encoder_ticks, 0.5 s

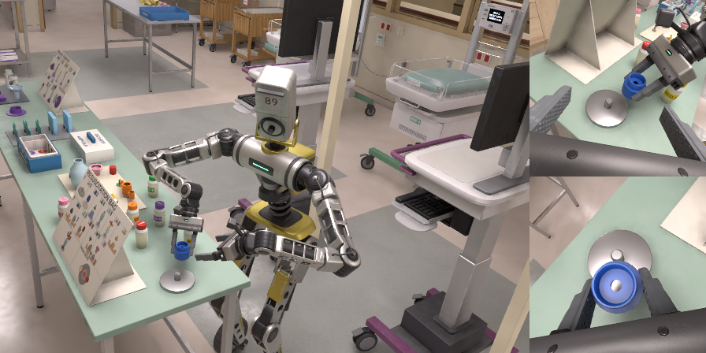R joints 71 36 -81 118 -131 70 49, 457 -30 91, 48 34 -81, 57 -82 0, 51. L joints 45 51 -37 106 -74 60 -42, 470 112 191, 21 -87 -45, -97 -24 0, 110. Torso joints 415. Base. Camera 1434 1038 1159, -70 -54 -46, -65 76 10
2858,2457,1122,3393,554,2842,2609,51,2561,2626,1631,3255,1212,2734,1574,110,415,0,0,2048

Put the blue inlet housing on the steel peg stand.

2856,2418,1120,3328,554,2826,2588,41,2560,2626,1631,3255,1212,2734,1574,110,415,0,0,2048
